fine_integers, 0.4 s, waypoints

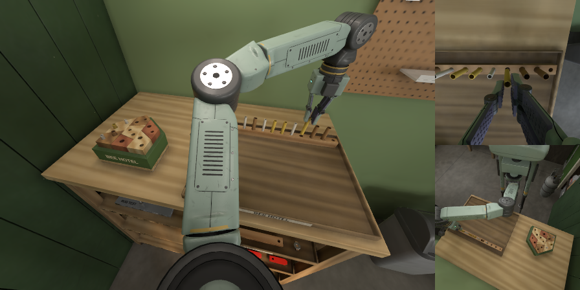R 714 -302 124, 0 -1 -100, -19 -98 1, 11. Base. Head 2 45. Camera 238 2 451, 71 2 -70, 3 -100 0
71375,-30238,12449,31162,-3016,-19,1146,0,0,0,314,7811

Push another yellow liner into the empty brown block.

71284,-23579,19534,31192,-3048,-47,942,-47,-17,0,322,7809
